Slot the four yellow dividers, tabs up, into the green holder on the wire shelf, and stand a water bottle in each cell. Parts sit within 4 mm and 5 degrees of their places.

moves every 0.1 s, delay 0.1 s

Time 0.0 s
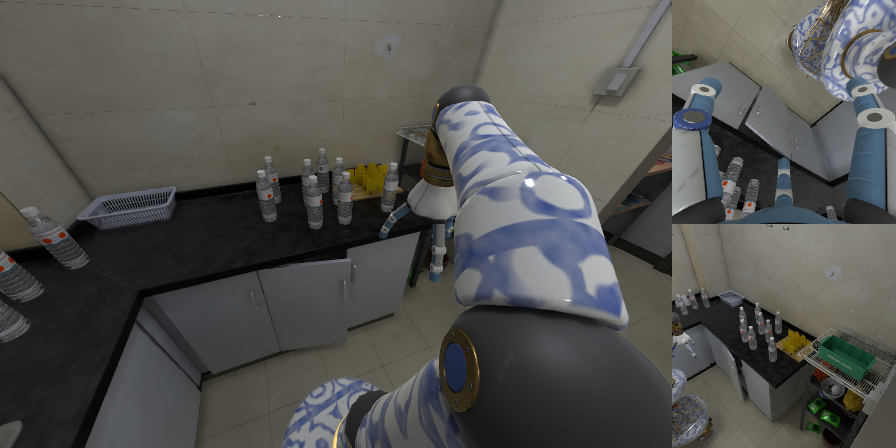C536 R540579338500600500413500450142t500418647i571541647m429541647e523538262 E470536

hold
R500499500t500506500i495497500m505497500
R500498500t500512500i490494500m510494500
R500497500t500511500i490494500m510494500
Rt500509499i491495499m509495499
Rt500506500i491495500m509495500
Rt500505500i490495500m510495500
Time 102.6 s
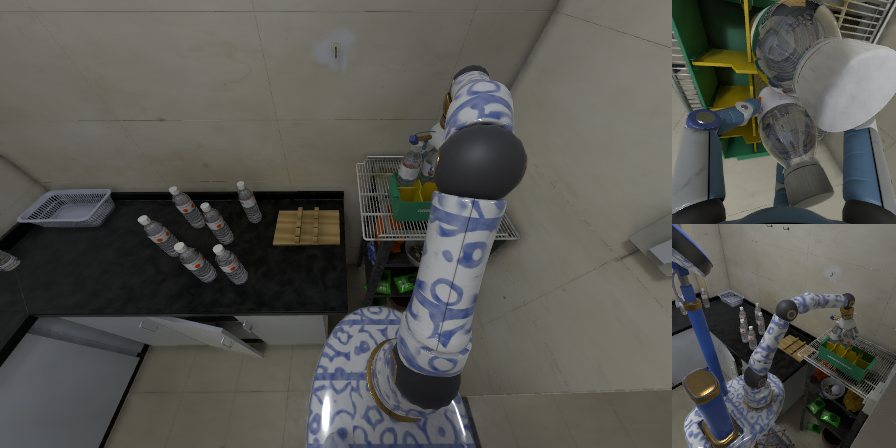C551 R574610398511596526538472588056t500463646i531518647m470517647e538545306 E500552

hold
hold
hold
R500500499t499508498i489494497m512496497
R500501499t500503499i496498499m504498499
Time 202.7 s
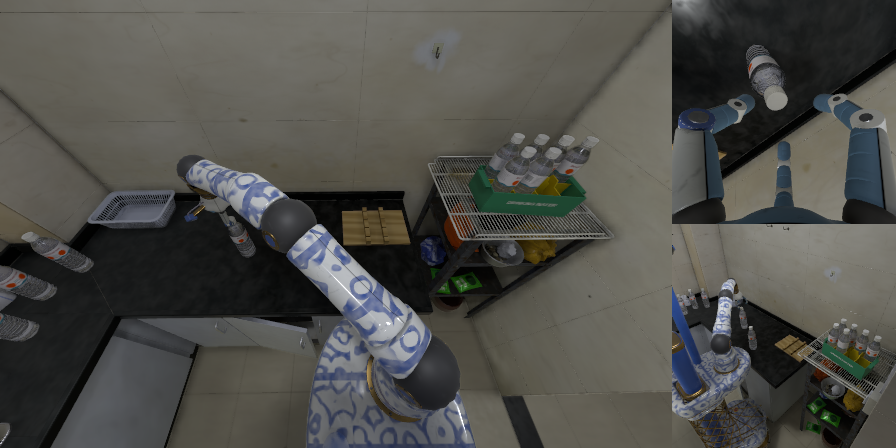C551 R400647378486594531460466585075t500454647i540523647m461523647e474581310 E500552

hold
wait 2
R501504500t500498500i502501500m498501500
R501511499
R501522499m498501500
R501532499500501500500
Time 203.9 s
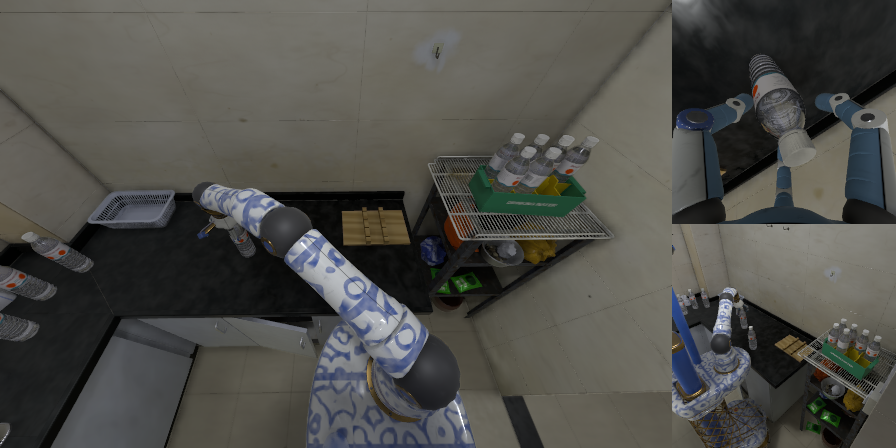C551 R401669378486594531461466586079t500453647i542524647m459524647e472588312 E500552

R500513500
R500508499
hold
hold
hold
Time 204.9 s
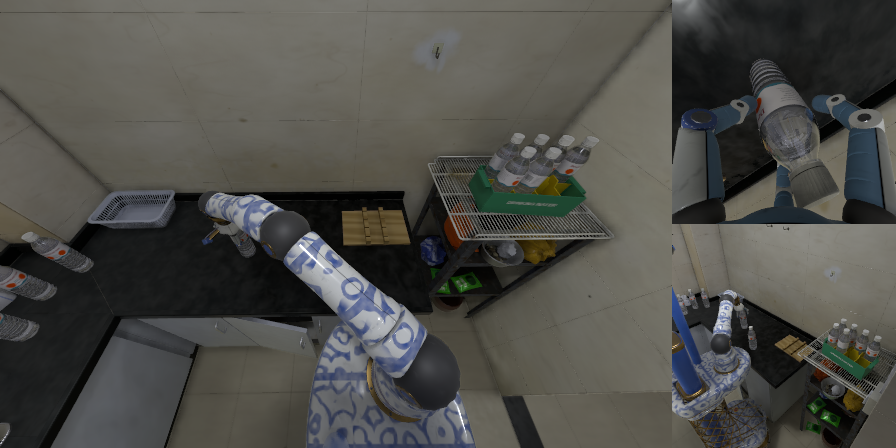C551 R401674378486594531461466586070t500458647i538522647m463521647e471590312 E500552

Rt500506500i495497500m504497500
Rt500501500i495497500m504497500
Rt500500499i499499499m504497500
Rm505498500
Rt500506499i495497499m504498499
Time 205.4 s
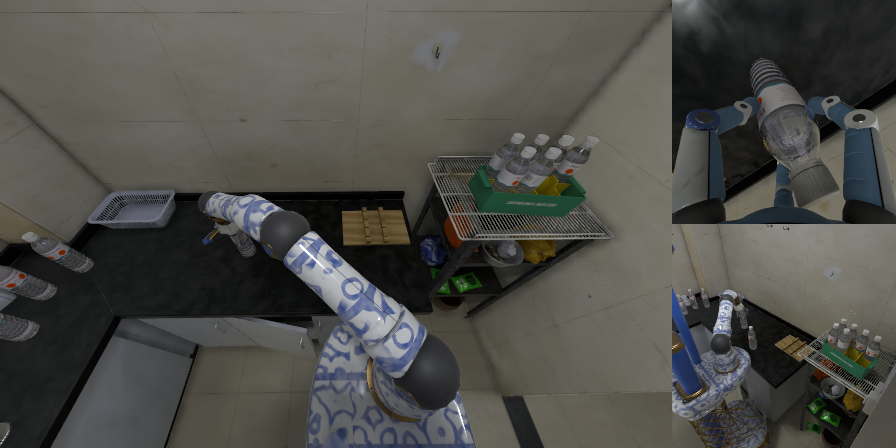C551 R401674378486594531461466586061t500461647i534519647m468518647e471590312 E500552

R500500500t500510498i488494497m508496497
Rt500514497i482491495m513492496
R500496500i483490495m513492496
R500490500m513492496
R502481500
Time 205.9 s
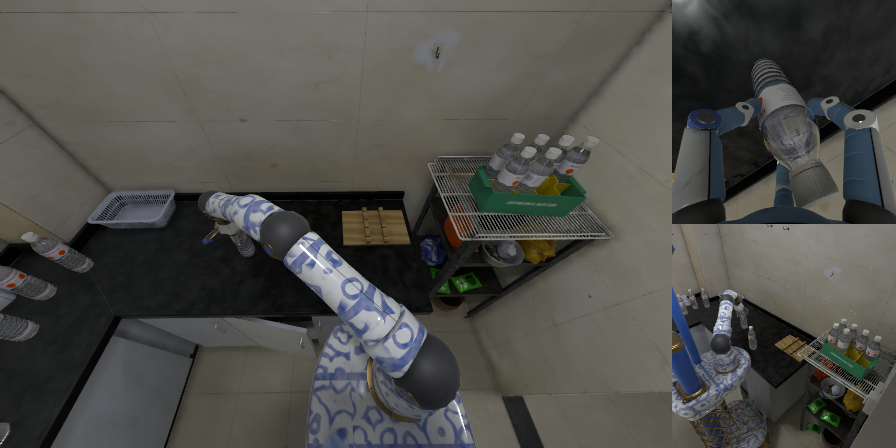C551 R401674378486594531461467586057t500463647i532519647m469517646e471590312 E500552

R506472500500502501500
R516466500500505500500
R530465501500507500500
R542467501499508500500
R549469501499508500500
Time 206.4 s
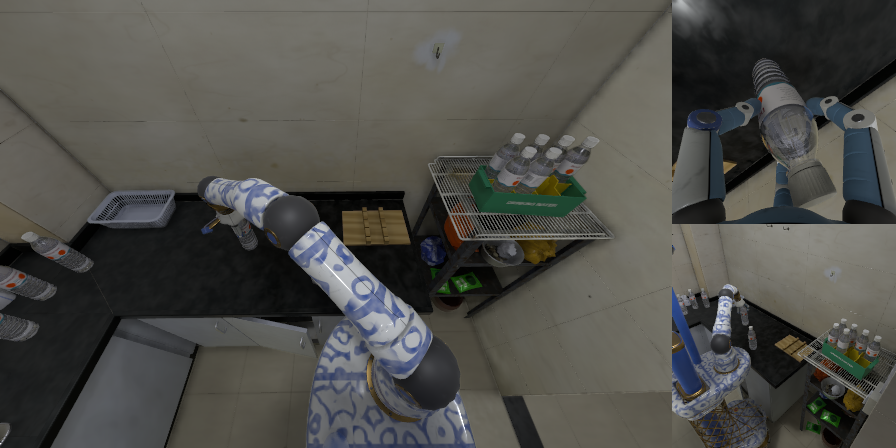C551 R412658378488594531469466589057t500463647i532518647m469517646e479573310 E500552

R552472501499508499500
R552474500499507499500
R553475500499507499500
R553475500499507500500
R553474500499507500500i485493496m514494496
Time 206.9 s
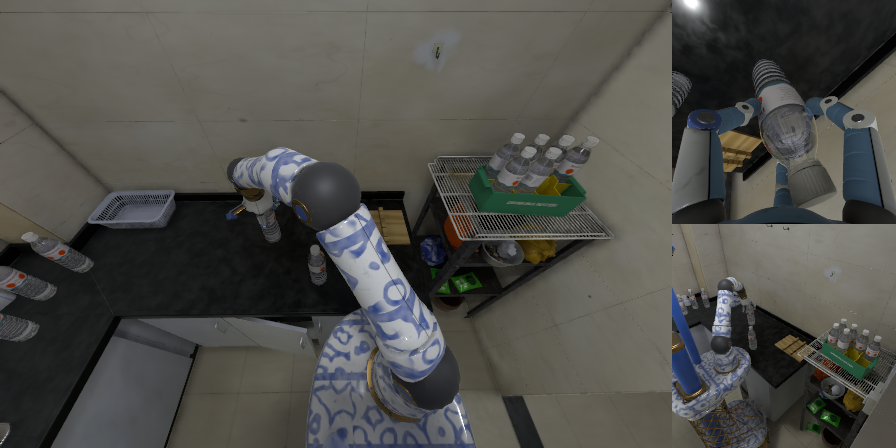C551 R439645378492595532481467593057t500463647i532518647m469517646e495554304 E500552

R552474500499507499500
R552474500499507499500
R551474499499506499500
R551473499499506500500
R551473499499507500500
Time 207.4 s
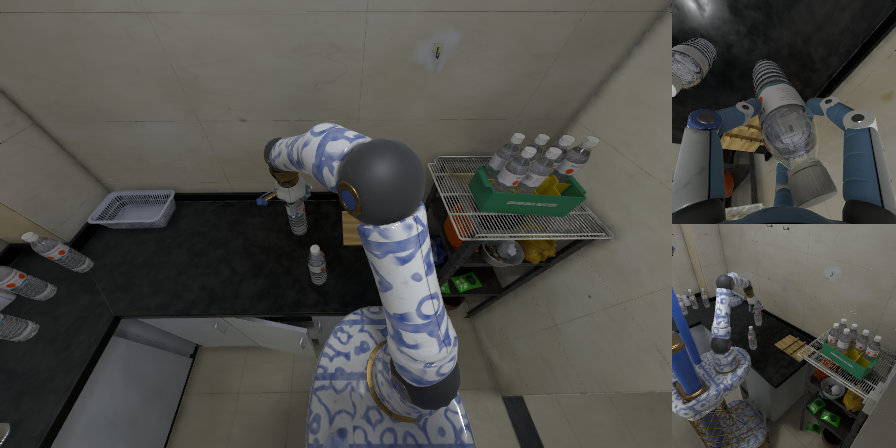C551 R467632378496595531492468595056t500464647i532518647m469517646e511542296 E500552

R552474499499507499500
R552473498499506499500
R551473498499506499500
R551474498500506500500
R551474498500506500500
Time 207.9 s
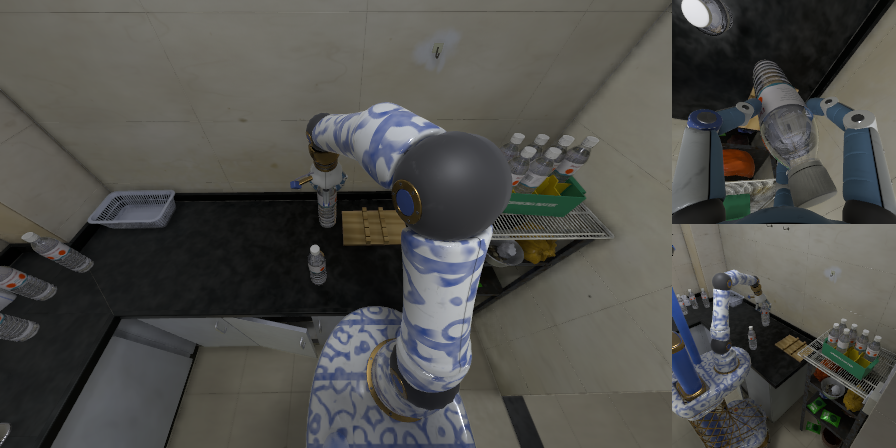C551 R491621377499595530501470595056t500464647i532518647m469517646e521537288 E500552

R552474498499507499500
R551474497499507499500
R551474498499506500500
R552475497499506500500
R552476497499507499500
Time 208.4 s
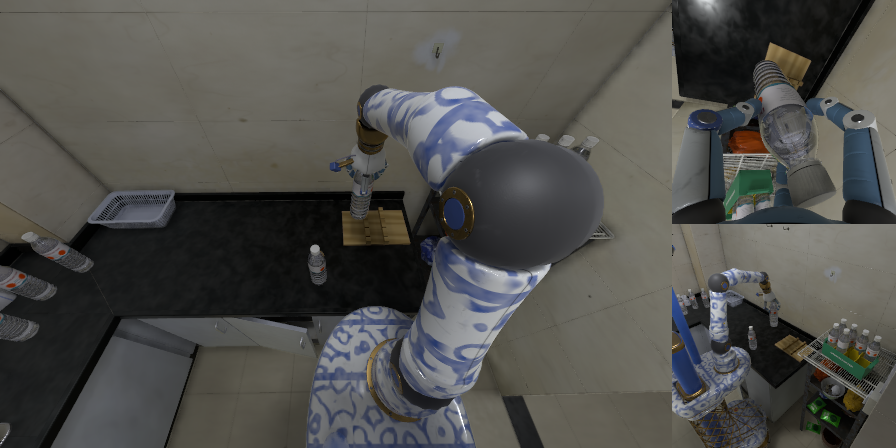C551 R522607376503596529514471595056t500464647i532518647m469517646e530533278 E500552

R552477496500507499500
R552477495500507499500
R552478494499507500500
R553478494499507500500
R552479492499507499500
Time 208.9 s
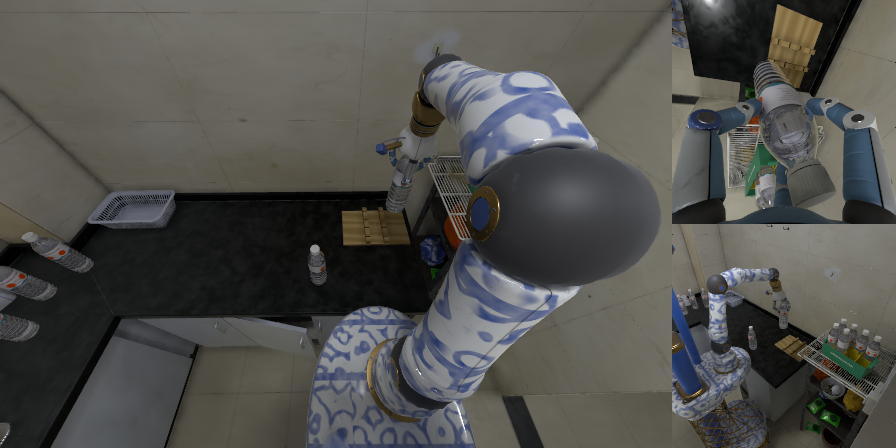C551 R549596373506596527526472593056t500464647i532518647m469517646e534532275 E500552

R553478490500507499500
R552478488500506499500
R551479486499506499500
R548479484499505500500
R542481484500504500500
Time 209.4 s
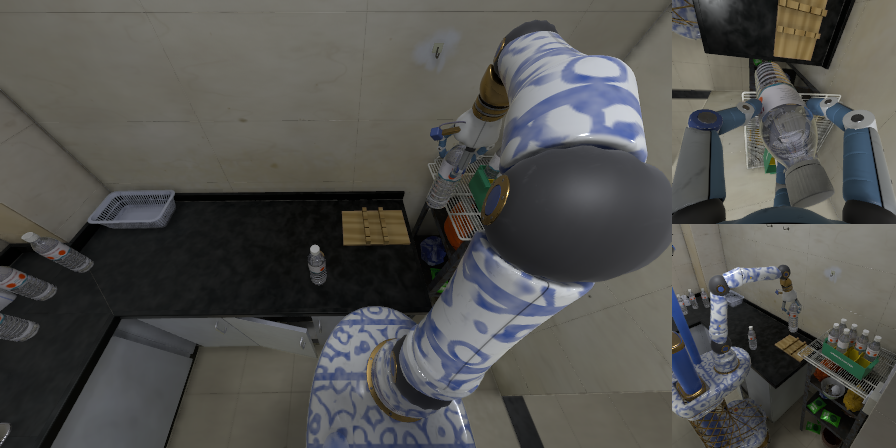C551 R577585366509596525535473590056t500464647i532518647m469517647e537533277 E500552

R534483486500503499500
R524487489500502499500
R514492493
R506496497
R501498499
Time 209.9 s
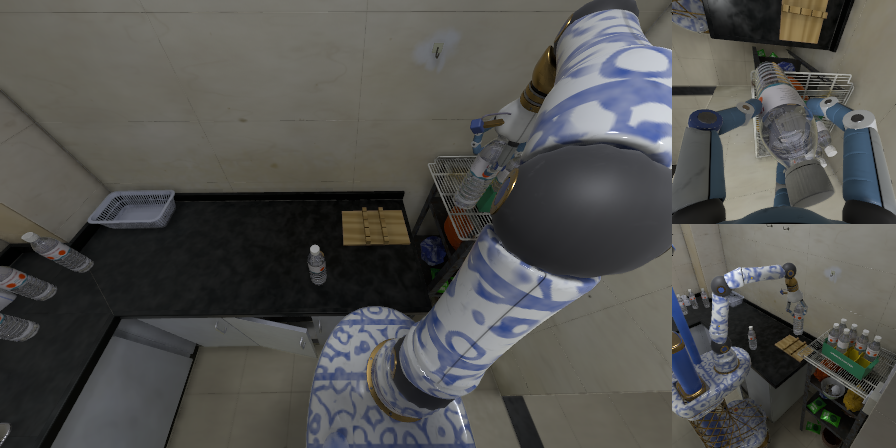C551 R588580361511596525538473588056t500464647i532518647m469517647e539533277 E500552

hold
hold
hold
Ri486492495m514493495
R499498499
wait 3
B500498500
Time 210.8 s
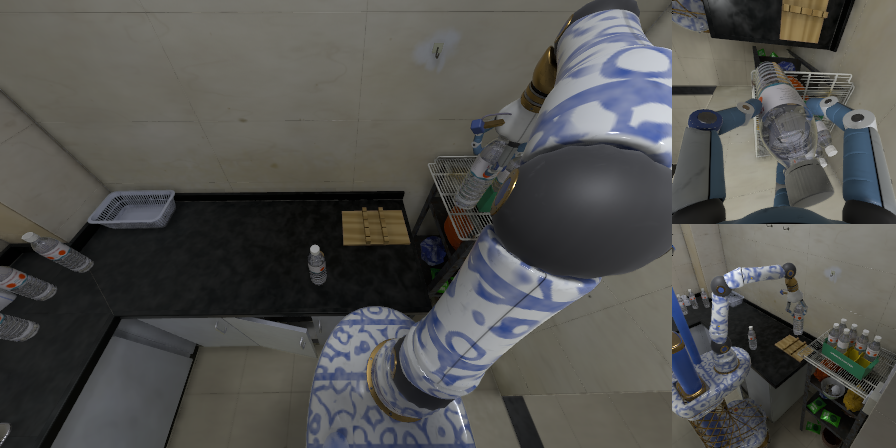C551 R588580361511596525538473588056t500464647i532518647m469517646e539533277 E500552

B500493500
B500485500
B500477500
B500470500
B500464501
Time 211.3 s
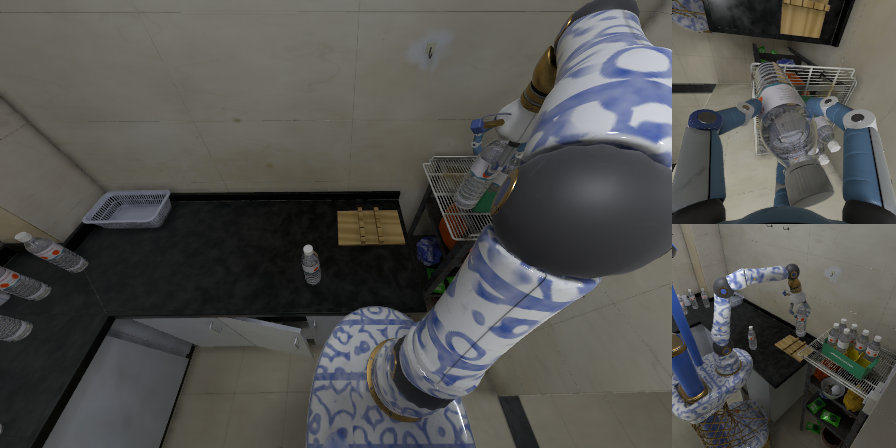C551 R588580361511596525538473588056t500464647i532518647m469517646e539533277 E500552

B500458501
B500453501
B500449500
B500446500
B500444501
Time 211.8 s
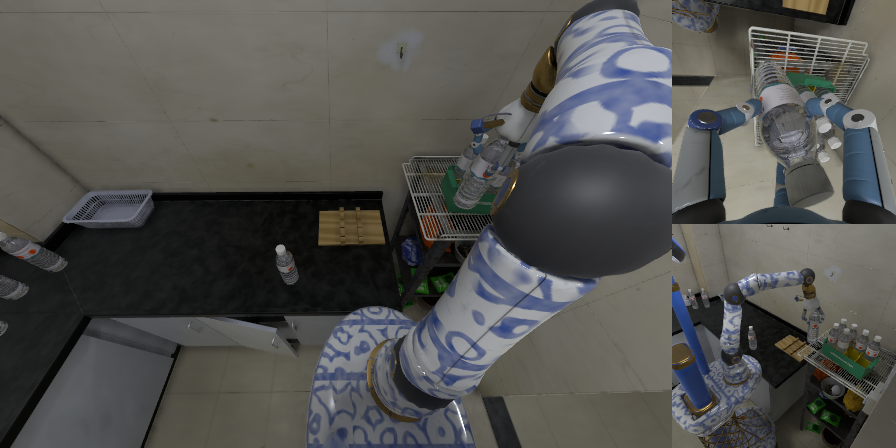C551 R588580361511596525538473588056t500464647i532518647m469517646e539533277 E500552

Ri485493495m514493495 B500444501
B500444501
B500446500
B501449501
B501453501
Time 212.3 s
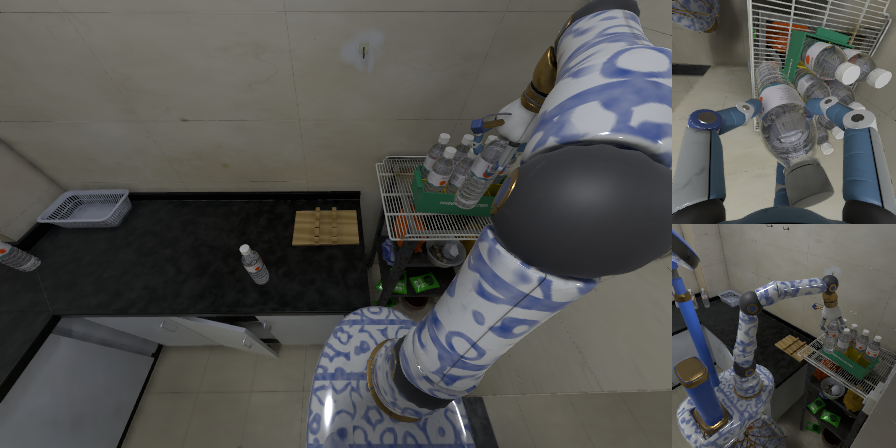C551 R588580361511596525538473588056t500464647i532518647m469517646e539533277 E500552

B500459501
B499464500
R499498499 B500470500
B500478500
B500486500
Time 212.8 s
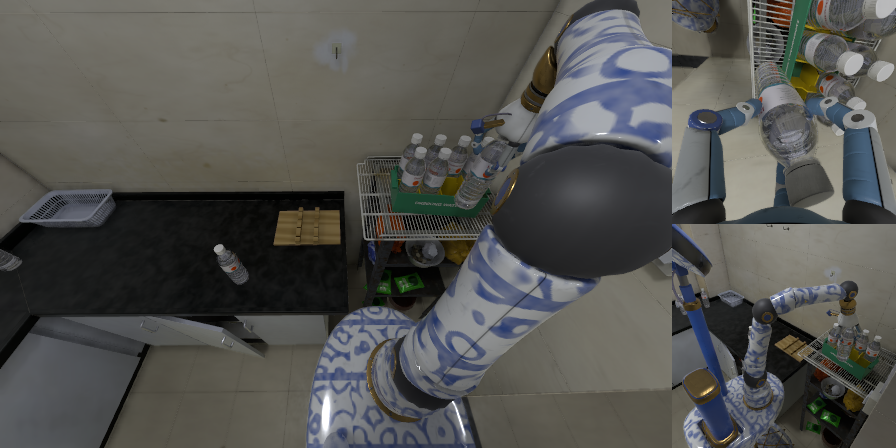C551 R588581361511596525538473588056t500464647i532518647m469517646e538533277 E500552

hold
hold
hold
hold
hold
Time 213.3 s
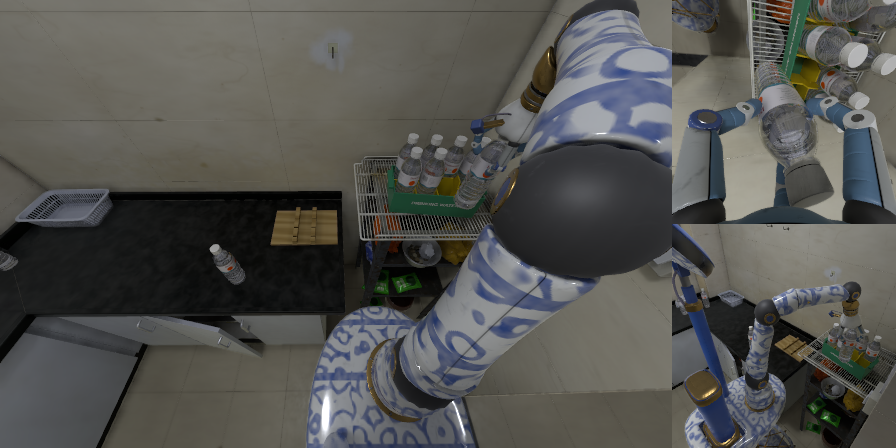C551 R588580361511596525538473588056t500464647i532518647m469517646e539533277 E500552

hold
hold
R500498505
R501498512
R503499524
R504498534
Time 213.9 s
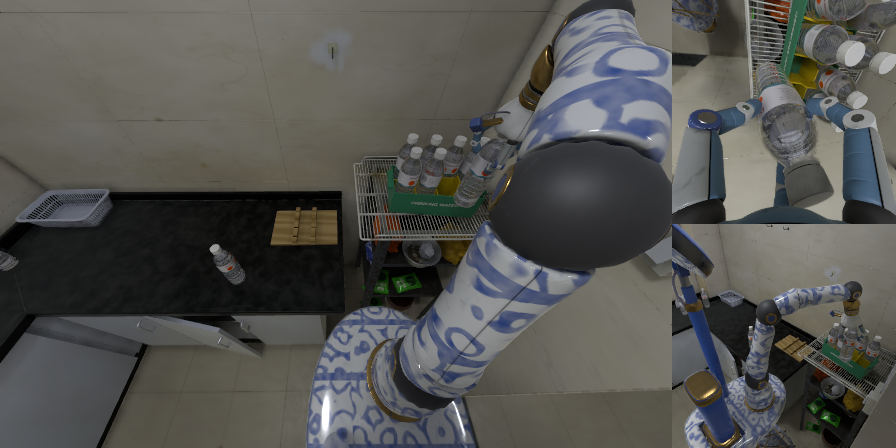C551 R588580365511596525538473588056t500464647i532518647m469517646e540534283 E500552

R504499540i485494495
R504499539
R503498528
R502497517
R500497506
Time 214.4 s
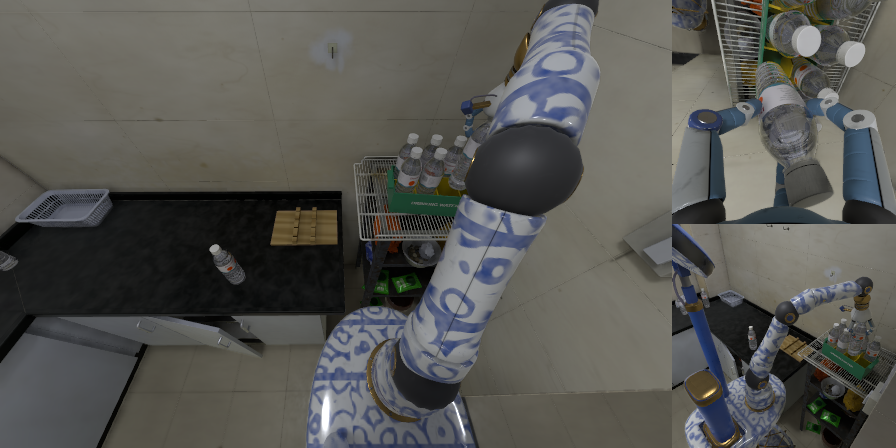C551 R590581382511596524538473589056t500464647i532518647m469517646e544541298 E500552

R500498501
hold
hold
hold
R498500503
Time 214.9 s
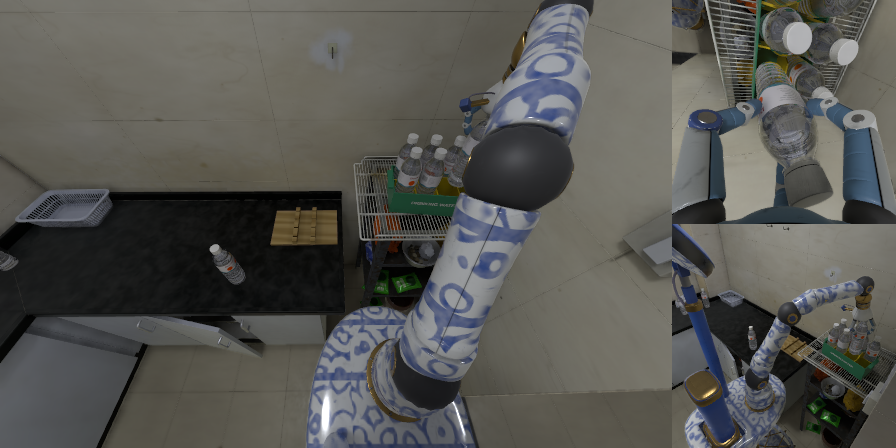C551 R590580384511596525538473588056t500464647i532518647m469517646e545542300 E500552

R496503506499500500500
R495507507
R496511505
R498512501500501500500
R499513499
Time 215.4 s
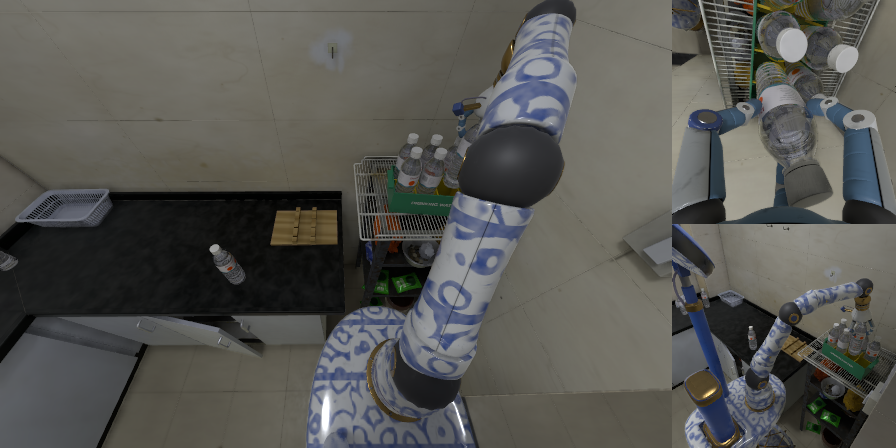C551 R589585387511597524538474589056t500464647i532519647m469517646e544543302 E500552

R500513499
R500513499
R500512499
R500509499
R500504499
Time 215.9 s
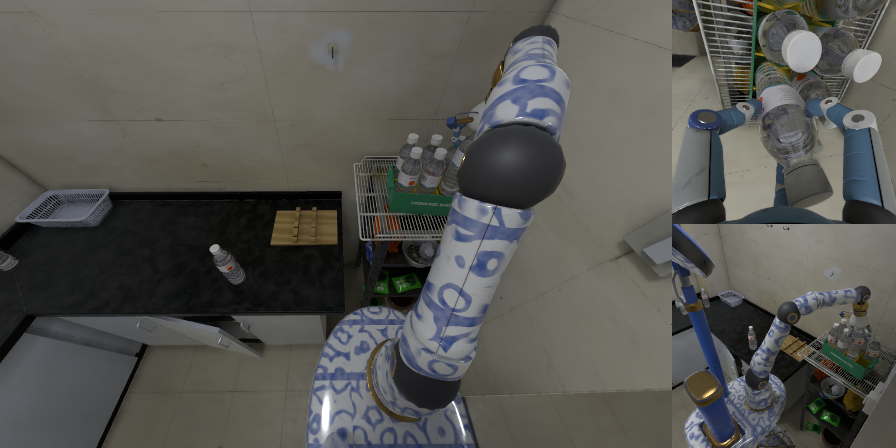C551 R589593387511597524539474588056t500464647i532519647m469517646e543542301 E500552

hold
Ri486492496m515494495
hold
hold
hold
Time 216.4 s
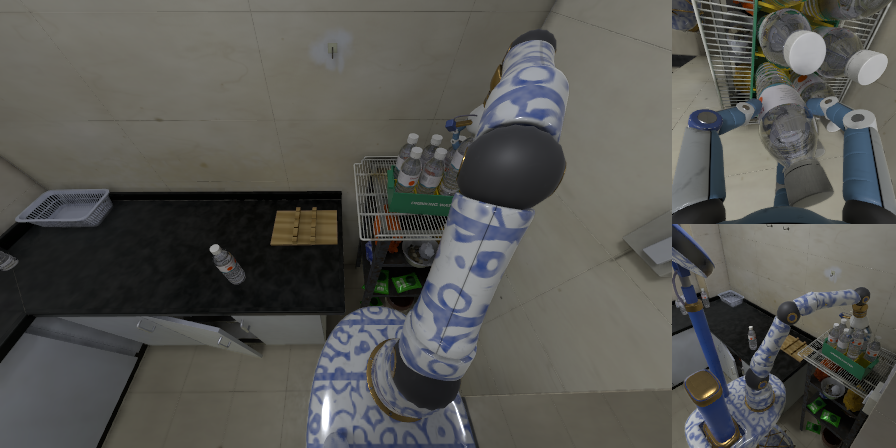C551 R589594387511597524539474588056t500464647i532518647m470518646e543542301 E500552

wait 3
R500504499
R500511499
R500522499i484494495
R500528499
R500526499
